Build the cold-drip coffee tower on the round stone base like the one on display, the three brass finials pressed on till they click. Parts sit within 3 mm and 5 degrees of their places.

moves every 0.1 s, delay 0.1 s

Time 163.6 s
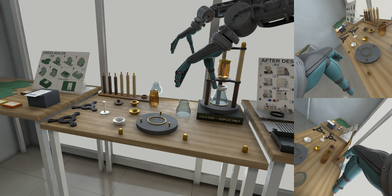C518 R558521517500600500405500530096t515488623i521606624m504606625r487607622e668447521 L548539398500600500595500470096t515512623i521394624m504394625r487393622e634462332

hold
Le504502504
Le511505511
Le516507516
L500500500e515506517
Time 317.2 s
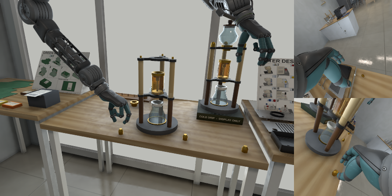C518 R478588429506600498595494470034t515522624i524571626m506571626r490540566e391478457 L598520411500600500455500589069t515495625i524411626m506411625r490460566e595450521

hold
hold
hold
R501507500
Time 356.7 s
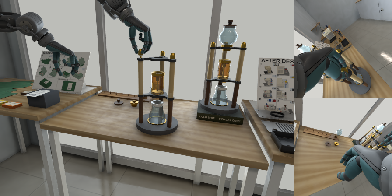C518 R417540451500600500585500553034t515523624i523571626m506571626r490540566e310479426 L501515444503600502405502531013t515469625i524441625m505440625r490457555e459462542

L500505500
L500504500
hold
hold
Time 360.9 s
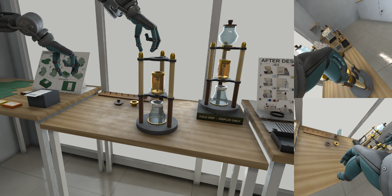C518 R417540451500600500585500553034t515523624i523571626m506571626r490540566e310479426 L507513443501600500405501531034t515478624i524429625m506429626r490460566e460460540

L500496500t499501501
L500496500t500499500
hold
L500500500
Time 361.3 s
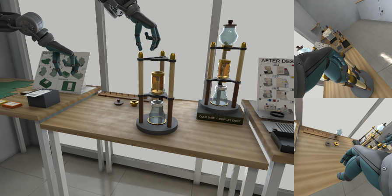C518 R417540451500600500585500553034t515523624i523571626m506571626r490540566e310479426 L507511443503600501405502531034t514478625i524429625m506429626r490460566e460460540

hold
L500499500t500506500i500494500m500494500e503497501
L498493502500498500500t500517500i500483500m500483500
L497489507500496500500m500484500
L491494519500492500500
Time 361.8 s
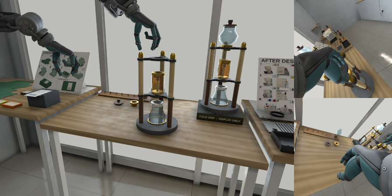C518 R417540451500600500585500553034t515523624i523571626m506571626r490540566e310479426 L507510444503600501405502530047t514484625i524422625m506422626r490460566e461459540

L485504533500489500500
L481518544500485500500
L481528548500483500500
L483534549500482500500e486514532
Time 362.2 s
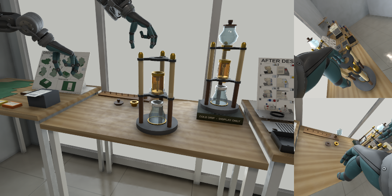C518 R417540451500600500585500553034t515523624i523571626m506571626r490540566e310479426 L501512456503600501401503514067t514494624i524412625m506412626r490460566e458463550

L486537548500481500500e485511529
L488540547500481500500e483511525
L488542545500481501500e482511522
L490543545500481500500
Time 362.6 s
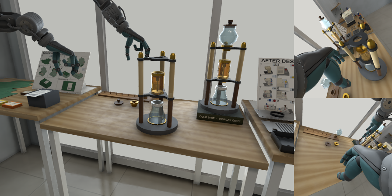C518 R417539451500600500585500553034t515523624i523571626m506571626r490540566e310478426 L495527477503600501401503487068t514495624i524412625m506412626r490460566e452469563

L492543543500481500500
L492545542500481500500
L493547540500481500500
L494549538500482500500e485508502
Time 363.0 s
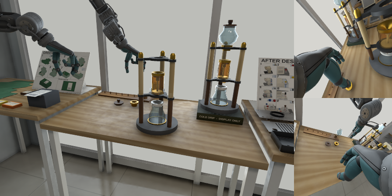C518 R417540451500600500585500553034t515523624i523571626m506571626r490540566e310479426 L491546496502600501409502459068t514495624i524412625m506412626r490460566e444474570

L494551535500483500500e487508497
L496553529500485500500e487509488
L496555524500487500500e488509479
L498551515500493499500e491508474
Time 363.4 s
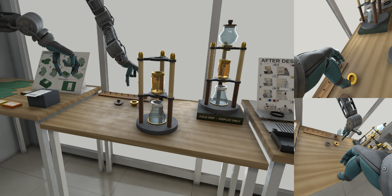C518 R417540451500600500585500553034t515523624i523571626m506571626r490540566e310479426 L489568512502600502422502438068t514495624i524412625m506412626r490460566e437477569

L500545509e494506472
L500534505500500500500e497503474
L500522503e498501479
L501511501e499501488
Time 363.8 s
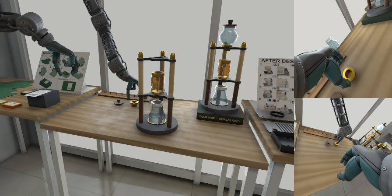C518 R417540451500600500585500553034t515523624i523571626m506571626r490540566e310478426 L488587516502600502426503433068t514495624i524412625m506412626r490460566e434480558

hold
hold
hold
L500504500
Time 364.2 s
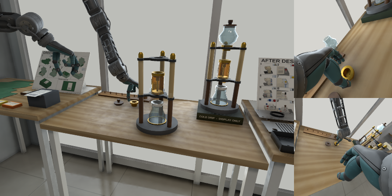C518 R417540451500600500585500553034t515523624i523571626m506571626r490540566e310479426 L489590517502600502426503433068t514495624i524412625m506412626r490460566e434480555

L499508499
L500510498
L500510499t501495500i500506500m500505500
L500507500
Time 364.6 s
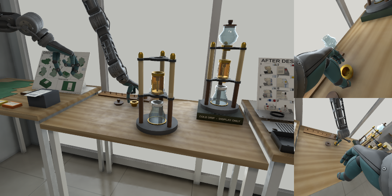C518 R417540451500600500585500553034t515523624i523571626m506571626r490540566e310479426 L488593516502600502426503433068t514495624i524412625m506412626r490460566e434480551

L500504500t500495500i500506500m500505500
L501502501t500496500i500505500m500505500
Lt500496500i500505500m500505500
Lt500496500i500505500m500505500
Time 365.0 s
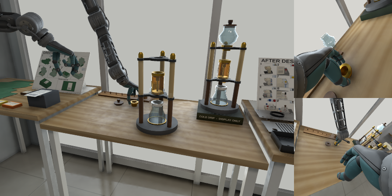C518 R417540451500600500585500553034t515523624i523571626m506571626r490540566e310479426 L489595517502600502426503433055t515489624i524419625m506418626r490460566e433480547

Lt500501500i500505500m500506500
Li499500500m500506500
Lt500495500i500501500m500502499
Lt501484498i499505499m500503498r500499498
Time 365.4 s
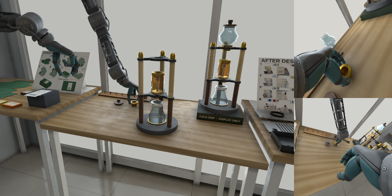C518 R417540451500600500585500553034t515523624i523571626m506571626r490540566e310479426 L489595517502600502426503433051t515489625i524424625m506424626r490460566e433480547

L500499499t501476496i499509498m500507497r500500497
L500493498t501477496i499510498m500510497r500500497
L502484495500502500500t501478496i499512498m500512497r500500497
L505475487500504500500r500500497
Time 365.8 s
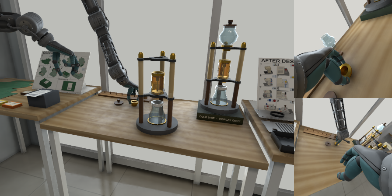C518 R417540451500600500585500553034t515523624i523571626m506571626r490540566e310479426 L488594516502600502426503433047t515485624i524423625m506423625r490460563e433480549

L507467476500506500500r500500497
L509459466500509500500r500500497
L510453463500510500500e514494508
L510449462500511500500r500499498e516492506
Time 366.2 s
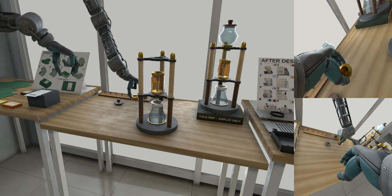C518 R417540451500600500585500553034t515523624i523571626m506571626r490540566e310479426 L491581507502600501420503440047t515485624i524424625m506423625r490460559e436479556

L508447463500511500500e514493504
L506446466500512500500e514493504
L504445468500512500500r500499499e515492504
L504443471500512500500e516491503
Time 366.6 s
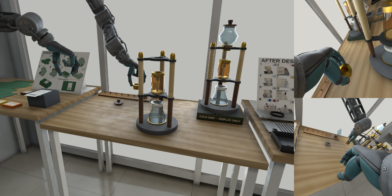C518 R417540451500600500585500553034t515523624i523571626m506571626r490540566e310478426 L494558491503600501411503454047t515485624i524424625m506424625r490459557e442476558

L503442472500513500500e516490502
L505442474500513500500r500499499e517488500
L507442475500513500500e518487497
L513444473500513500500e519486491
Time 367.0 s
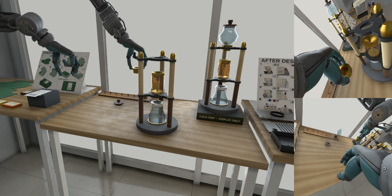C518 R417540451500600500585500553034t515523624i523571626m506571626r490540566e310479426 L496533479503600501404503471047t515485624i524424625m506424625r490458556e449472559

L520449470500513500500e520484484
L530460464500512500500e520482475
L537473460500512500500
L538487461500511500500
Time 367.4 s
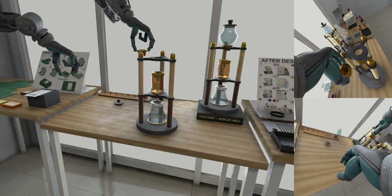C518 R417540451500600500585500553034t515523624i523571626m506571626r490540566e310479426 L504512466503600500401503490047t515485624i524424625m506424625r490457556e457465552

L534497466500509500500
L525505475500506500500
L516508484499504499500
L508507493
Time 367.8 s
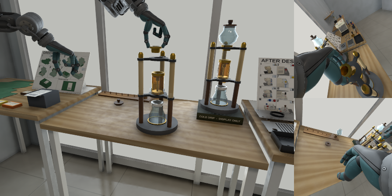C518 R417540451500600500585500553034t515523624i523571626m506571626r490540566e310479426 L518510451502600501400502503047t515485624i524424625m506424625r490457556e461459538

hold
L500500500500500500500
L500500501
hold
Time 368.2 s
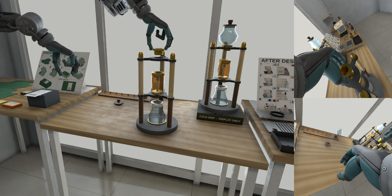C518 R417540451500600500585500553034t515523624i523571626m506571626r490540566e310479426 L520511449503600500400503505047t515485624i524424625m506424625r490457556e461458536

hold
hold
L500504500498500500500
L501508500497500500500
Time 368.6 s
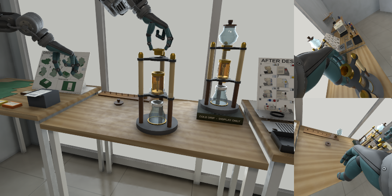C518 R417540451500600500585500553034t515523624i523571626m506571626r490540566e310479426 L520511449503600500400503505047t515485624i524424625m506424625r490457556e461458536

L500508501
L501504500
L501503499
L500504500
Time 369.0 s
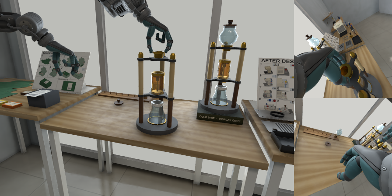C518 R417540451500600500585500553034t515523624i523571626m506571626r490540566e310479426 L520515449503600497400503505047t515485624i524424625m506424625r490457556e460459537

L499503500
L500503500
hold
hold
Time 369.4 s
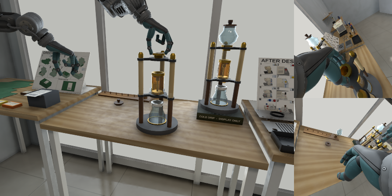C518 R417540451500600500585500553034t515523624i523571626m506571626r490540566e310479426 L520516449503600498400503505047t515485624i524424625m506424625r490457556e459459536

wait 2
L500502500
L500504500
L499505500
L499505500t501483497i499509499m500508498
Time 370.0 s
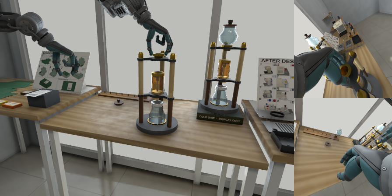C518 R417540451500600500585500553034t515523624i523571626m506571626r490540566e310479426 L520517449503600497400503505047t515485624i524424625m506424625r490457556e459460536

L500503500t500494500i500503500m500503500
Lt500501500i500499500m500499500
Lt500503500i500497500m500497500
Lt500504500i500495500m500495500
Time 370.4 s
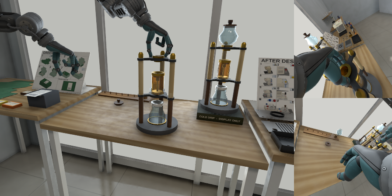C518 R417540451500600500585500553034t515523624i523571626m506571626r490540566e310479426 L520518449503600497400503505049t515487624i524423625m506423626r490457556e459460536

L500499500t500508500i500491500m500491500r500502504
Lt500505500r500501505
Lm500496500r500501506
L500499500r500501506
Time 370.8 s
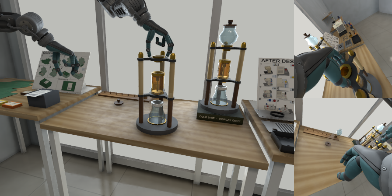C518 R417540451500600500585500553034t515523624i523571626m506571626r490540566e310479426 L520518449503600497400503505064t515493624i524415625m506414625r490458559e459460536

L500494500
L500487501t500502500i500497500m500497500r500501503e505496506
L503480508e508495513
L506477518500499500500m500498500
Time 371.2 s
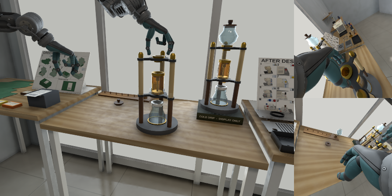C518 R417540451500600500585500553034t515523624i523571626m506571626r490540566e310479426 L520515449503600497400503505066t515494624i524413625m506413626r490460565e460459537

L510482534500495500500
L513492549500490500500
L513504558500484500500
L512514560500480500500e497504533
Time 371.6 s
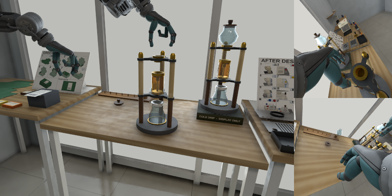C518 R417540451500600500585500553034t515523624i523571626m506571626r490540566e310479426 L524508463504600497400503498069t515495624i524411625m506411626r490460566e463459549

L509523558501478501500e495504528
L507528557501477501500
L504532555501476500500
L503535554501475500500
